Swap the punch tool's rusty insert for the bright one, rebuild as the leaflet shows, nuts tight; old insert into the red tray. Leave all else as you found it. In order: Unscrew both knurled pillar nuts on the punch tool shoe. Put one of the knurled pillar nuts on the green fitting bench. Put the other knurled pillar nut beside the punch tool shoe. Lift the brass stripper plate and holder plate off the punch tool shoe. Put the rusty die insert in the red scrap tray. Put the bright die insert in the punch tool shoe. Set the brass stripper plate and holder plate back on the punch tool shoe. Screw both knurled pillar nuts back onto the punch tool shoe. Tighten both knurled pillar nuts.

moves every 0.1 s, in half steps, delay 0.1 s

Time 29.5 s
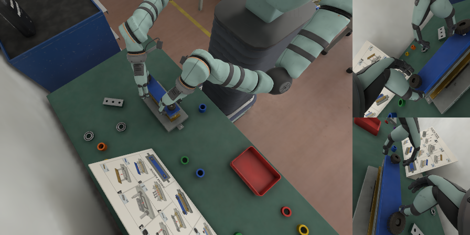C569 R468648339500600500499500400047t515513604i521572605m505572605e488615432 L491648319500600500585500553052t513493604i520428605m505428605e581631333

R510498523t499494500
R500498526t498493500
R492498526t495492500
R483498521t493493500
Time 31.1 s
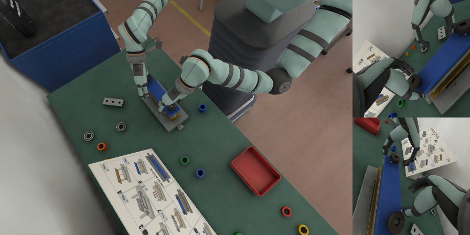C569 R468648339500600500499500400047t513513604i521572605m505572605e488615432 L491648319500600500585500553052t513493604i520428605m505428605e581631333

R512498526t502493500
R501498528t499492500
R490498526t496492500
R483500521t495494500
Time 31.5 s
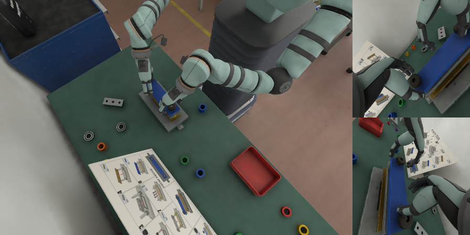C569 R470648343500600500498500400052t519507605i521572605m505572605e487617436 L491648319500600500585500553052t513493604i520428605m505428605e580631333

R478498514t492497500
R474496502t492502500
R477496494t492506500
R485496484t495509500
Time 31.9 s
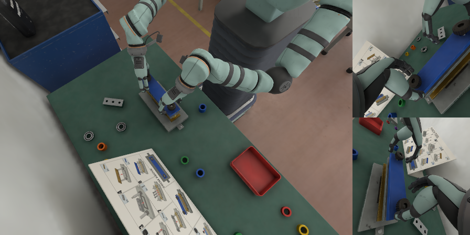C569 R465648345500600500498500400061t512498604i521572605m505572605e486616436 L491648320500600500585500553052t513493604i520428605m505428605e580631333

R492496479t499509500
R503496479t502508500
R511496480t504506500
R520496485t505503501
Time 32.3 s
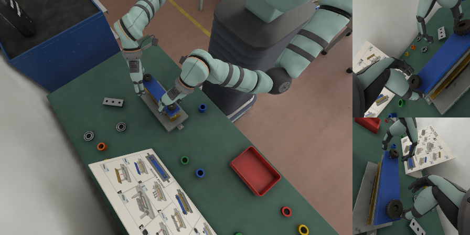C569 R463648341500600500499500400052t508508604i521572605m505572605e487613431 L491648319500600500585500553052t513493604i520428605m505428605e580631333

R523496492t505501501
R525496502t506498501
R524498510t505496500
R517498519t504494500
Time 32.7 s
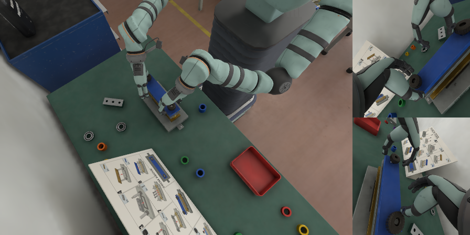C569 R468648339500600500499500400046t513513604i521572605m505572605e488615432 L491648319500600500585500553052t513493604i520428605m505428605e581631333

R512498526t502493500
R505500530t499492500
R495500533t497492500
R483500535t495494500
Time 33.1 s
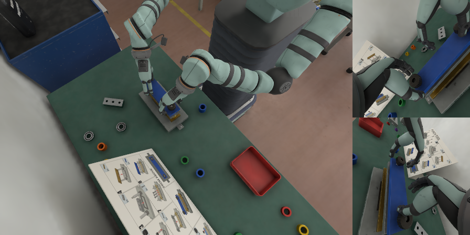C569 R470648344500600500498500400052t518508605i521572605m505572605e487618437 L491648319500600500585500553052t513493604i520428605m505428605e580631333

R479498532t494497500e495508521
R484498529
R496498523t498502500
R502496514t500503500
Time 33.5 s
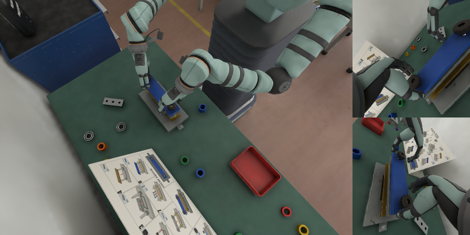C569 R466648350500600500498500400056t512503604i521572605m505572605e486619442 L491648319500600500585500553052t513493604i520428605m505428605e580631333

Rt501503500
hold
R500498502
Rt500501500
R502498498
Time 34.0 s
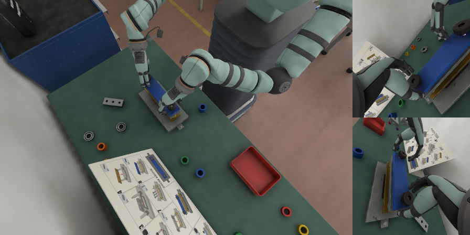C569 R466648351500600500499500400054t513506604i521572605m505572605e486620443 L491648319500600500585500553052t513493604i520428605m505428605e580631333

R501496494
R502496489
R501498484
R503496481
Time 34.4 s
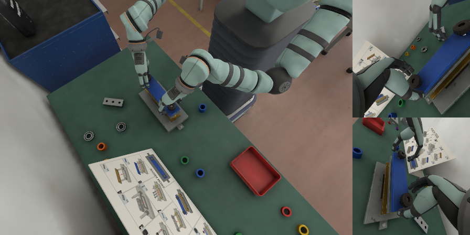C569 R466649349500600500499500400053t513506604i521572605m505572605e486619440 L491648319500600500585500553052t513493604i520428605m505428605e580631333

R501496482
R493496485
R486496486t501506500
R487496482t501508501
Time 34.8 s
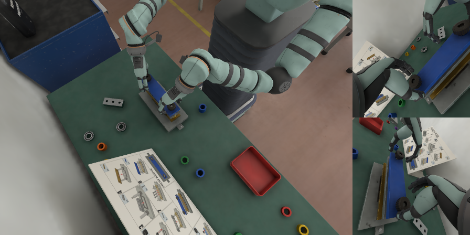C569 R465648346500600500499500400059t511500604i521572605m505572605e486616436 L491648320500600500585500553052t513493604i520428605m505428605e580631333

R494498477t502509501
R504496475t504509501
R513496478t506508500
R520494485t507505500
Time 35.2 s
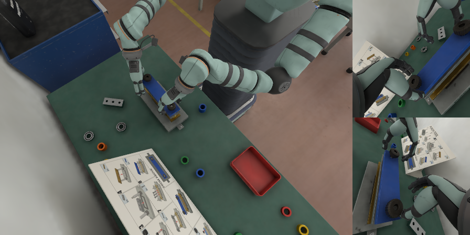C569 R463649341500600500499500400052t509507604i521572605m505572605e487614432 L491648319500600500585500553052t513493604i520428605m505428605e580631333

R525496492
R527498502t505498500
R524498510t503496500
R517498517t501495500
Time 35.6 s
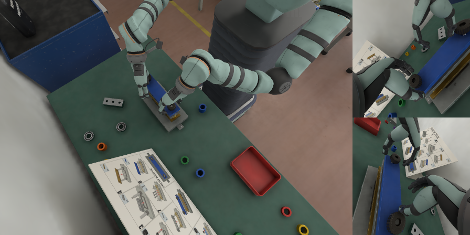C569 R468648339500600500499500400046t516513604i521572605m505572605e488615432 L491648319500600500585500553052t513493604i520428605m505428605e581631333

R510498523t499494500
R500498526t497494500
R492498526t495493500
R483498521t494494500
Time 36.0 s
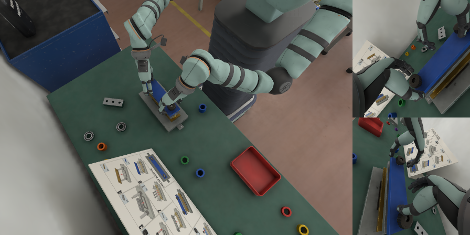C569 R470648343500600500498500400051t519509604i521572605m505572605e487618436 L491648319500600500585500553052t513493604i520428605m505428605e580631333

R476498514t492496500
R474498504t491501500
R476496492t491506500
R485496482t495508500
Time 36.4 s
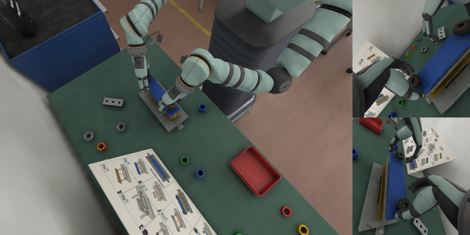C569 R465649346500600500498500400060t511499604i521572605m505572605e486616436 L491648320500600500585500553052t513493604i520428605m505428605e580631333

R494496479t499508500
R502494477t502507501
R511494480t504506501
R518494485t505503501
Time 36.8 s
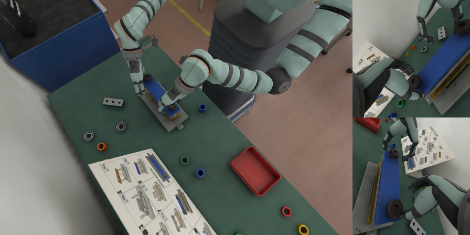C569 R463648341500600500499500400052t507508604i521572605m505572605e487613431 L491648319500600500585500553052t513493604i520428605m505428605e580631333

R523496492t506501500
R524498500t506499500
R524498510t506496500
R519498519t505493500
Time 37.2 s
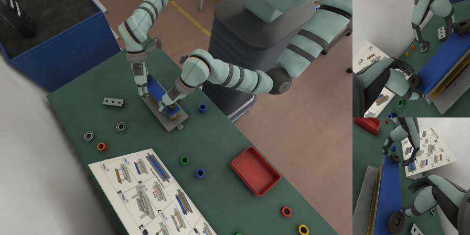C569 R467648339500600500499500400046t511514604i521572605m505572605e488614431 L491648319500600500585500553052t513493604i520428605m505428605e580631333

R510498525t503491500
R501498528t500491500
R492500528t496492500
R483500521t494494500
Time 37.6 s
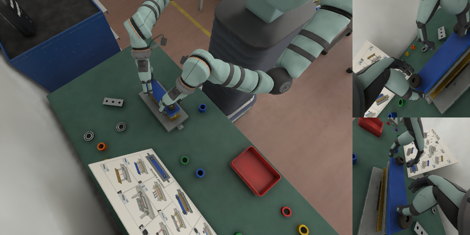C569 R470648343500600500498500400052t519507604i521572605m505572605e487618436 L491648319500600500585500553052t513493604i520428605m505428605e580631333

R476498512t493497500
R474496502t492501500
R479496493t493505500
R485496484t495508500
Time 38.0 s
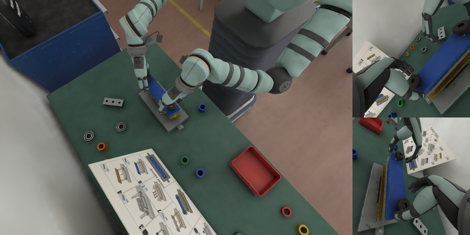C569 R465648346500600500498500400061t512499604i521572605m505572605e486616436 L491648320500600500585500553052t513493604i520428605m505428605e580631333

R492496479t499509500
R502496477t501508501
R511496478t504507501
R519494483t505505501
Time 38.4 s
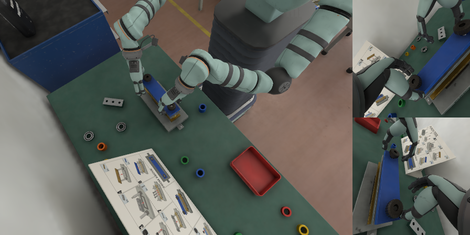C569 R463648341500600500499500400052t507507604i521572605m505572605e487613431 L491648319500600500585500553052t513493604i520428605m505428605e580631333

R523496492t506502500
R525498502t505499500
R524498510t504496500
R517498519t503494500
